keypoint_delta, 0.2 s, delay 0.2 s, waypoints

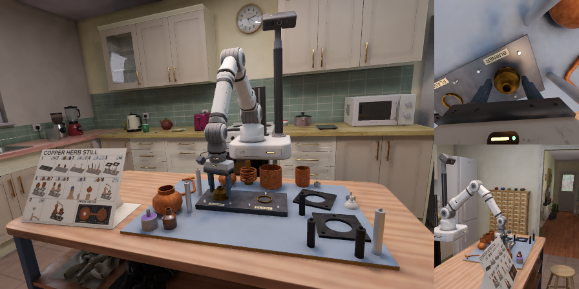R -11 343 785, 1 100 0, -81 0 59, 66. Base. Camera 402, -1 20 98, 100 7 0

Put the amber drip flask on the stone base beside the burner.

R487435487499501501498499501 B500500500
